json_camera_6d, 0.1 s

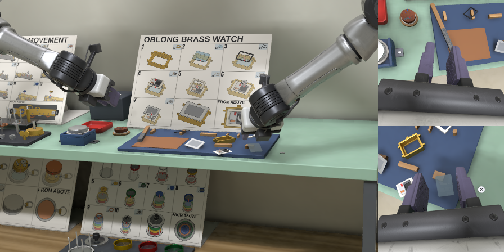R 166 12 1578, -9 35 93, 99 -6 11, 44. L -209 -73 1664, 49 36 80, 83 11 -55, 22. Base. Camera 1331, -5 -97 -25
{"right": {"position": [0.166, 0.012, 1.578], "rotation": [-0.093, -0.936, 0.339, 0.992, -0.058, 0.113], "gripper": 0.044}, "left": {"position": [-0.209, -0.073, 1.664], "rotation": [0.286, -0.926, 0.247, 0.826, 0.108, -0.553], "gripper": 0.022}, "base": [0.000, 0.000, 0.000]}

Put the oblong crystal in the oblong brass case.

{"right": {"position": [0.166, 0.016, 1.580], "rotation": [-0.093, -0.936, 0.340, 0.992, -0.058, 0.113], "gripper": 0.044}, "left": {"position": [-0.209, -0.073, 1.664], "rotation": [0.286, -0.926, 0.248, 0.827, 0.107, -0.552], "gripper": 0.022}, "base": [0.000, 0.000, 0.000]}
